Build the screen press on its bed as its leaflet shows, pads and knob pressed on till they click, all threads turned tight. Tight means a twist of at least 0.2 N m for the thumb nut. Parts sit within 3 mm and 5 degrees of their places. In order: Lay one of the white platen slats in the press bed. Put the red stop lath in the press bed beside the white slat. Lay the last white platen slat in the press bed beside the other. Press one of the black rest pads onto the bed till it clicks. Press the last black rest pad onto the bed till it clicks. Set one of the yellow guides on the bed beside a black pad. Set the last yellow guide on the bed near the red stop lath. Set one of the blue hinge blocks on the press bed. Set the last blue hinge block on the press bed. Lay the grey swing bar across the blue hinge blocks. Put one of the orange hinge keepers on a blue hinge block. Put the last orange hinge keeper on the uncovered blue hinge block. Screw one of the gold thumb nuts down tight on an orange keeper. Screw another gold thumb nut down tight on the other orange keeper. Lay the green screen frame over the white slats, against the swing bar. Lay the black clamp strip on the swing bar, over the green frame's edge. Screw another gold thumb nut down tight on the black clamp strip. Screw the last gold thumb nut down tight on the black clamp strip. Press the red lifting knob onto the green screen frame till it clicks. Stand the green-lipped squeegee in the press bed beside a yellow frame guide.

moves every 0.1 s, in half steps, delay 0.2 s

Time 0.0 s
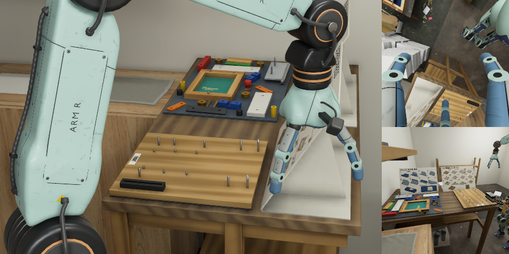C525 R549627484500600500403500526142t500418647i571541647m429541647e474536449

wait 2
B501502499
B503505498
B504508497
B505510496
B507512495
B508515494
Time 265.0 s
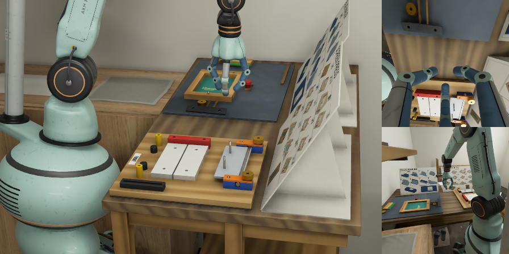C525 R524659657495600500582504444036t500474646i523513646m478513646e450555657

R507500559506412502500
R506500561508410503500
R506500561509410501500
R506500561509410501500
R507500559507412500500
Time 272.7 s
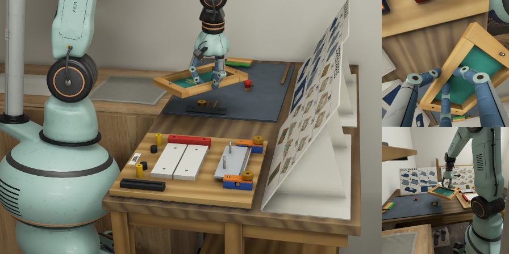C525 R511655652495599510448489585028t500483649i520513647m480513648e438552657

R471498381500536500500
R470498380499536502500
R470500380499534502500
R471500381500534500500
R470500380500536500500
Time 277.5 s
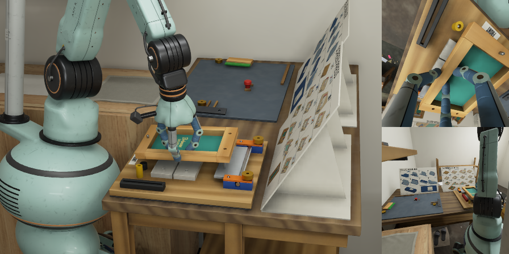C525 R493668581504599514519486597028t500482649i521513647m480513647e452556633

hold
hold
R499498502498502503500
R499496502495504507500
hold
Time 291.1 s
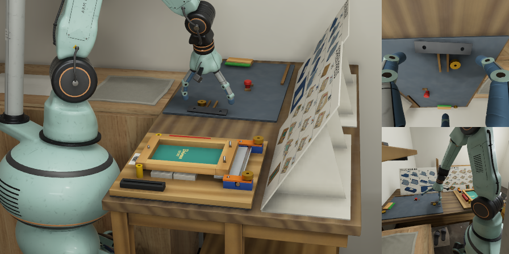C525 R511674691508595530429484569142t500413642i563537647m405555629e445554660

Rt500506504
Ri503501500
Rt500503502i504502499
Rt500500501i505502499
Ri504502499
Rt500499500i504502499
Rt500498500i504502499
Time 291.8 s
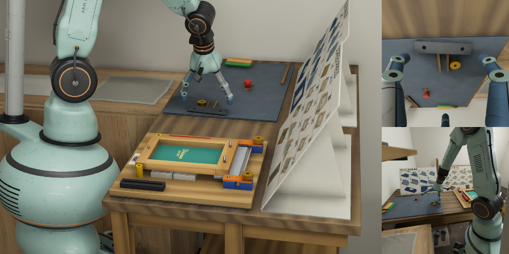C525 R511674691508595530429484569142t500417646i569540647m405555629e445554660

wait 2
R503504495500504500500
R509512491500508500500
R506518495
R502522497500504500500
R500524500
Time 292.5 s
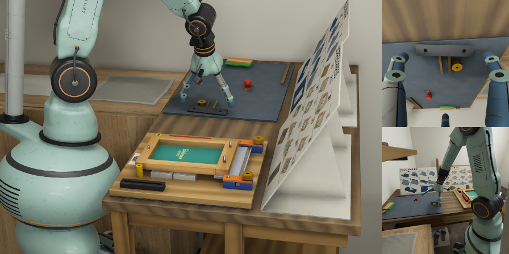C525 R512676689509595530431484571142t500415646i573542645m405555629e446554660

R500522500501500498500
R500512500
hold
hold
Rt500490494i497499500
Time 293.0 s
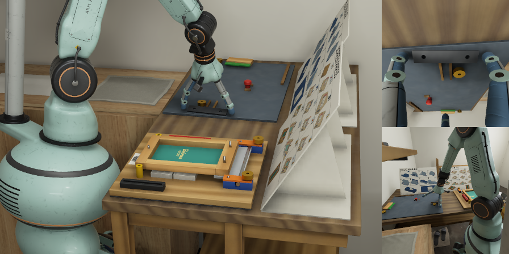C525 R513681689510595530432484572142t500415646i573542645m405555629e450556661

Rt500500499
Rt500495497i497499500
Rt500499500i496498501
Rt500499499i495497501
Rt500499500i495497501
Rt500499499i496497500
Rt500499500i496497500
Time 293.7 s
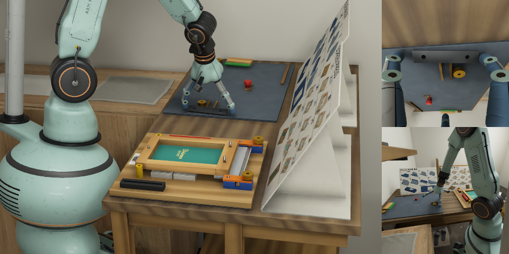C525 R513681689510595530432484572142t500410643i567539646m405555629e450556661

Rt500499499i495497500
Ri495497500
Ri496498500
Rt500501500
Rt500502501
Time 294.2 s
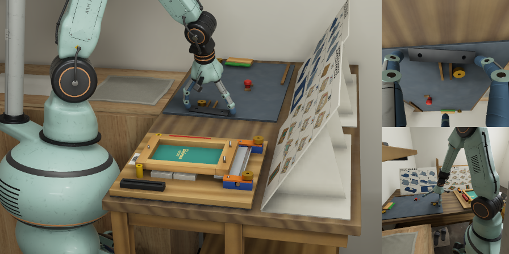C525 R513681689510595530432484572142t500408642i561535647m405555629e450556661

R500498500t500510505i511506500m521487516
R500490500t500509505i512507500m524486517
R503482500499502502500
R504486498499504502500
R507494497499506502500
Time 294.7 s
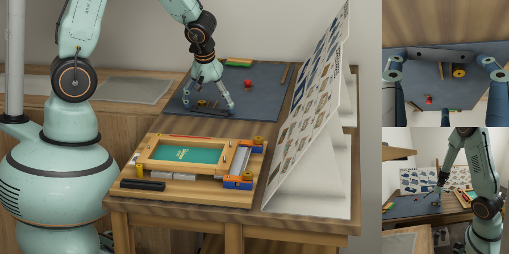C525 R513679689510595530432484572142t500417646i569540646m423544643e448555660

R508498499499506502500
R507500497497506500500
R505500496497506500500
R505500496
R504500498500502500500
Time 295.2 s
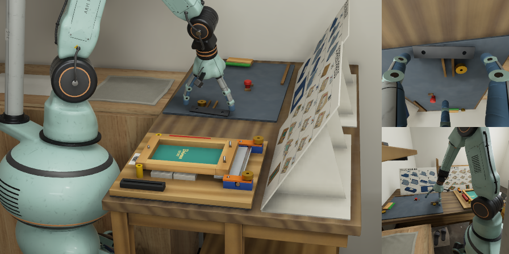C525 R514678688510596528436485576142t500418647i571541646m429541646e449555661

hold
hold
R500508500
R500514500497500500500
R499516502
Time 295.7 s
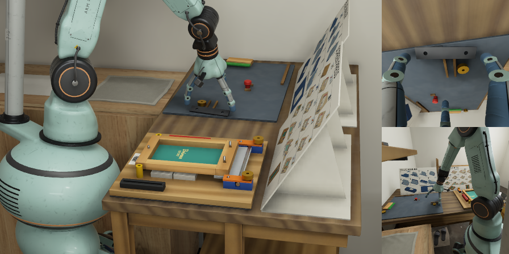C525 R515678688510596528437485577142t500418647i571541646m429541646e449555661

R499514502
R500508500
hold
hold
Rt500501500i498499500m501499500
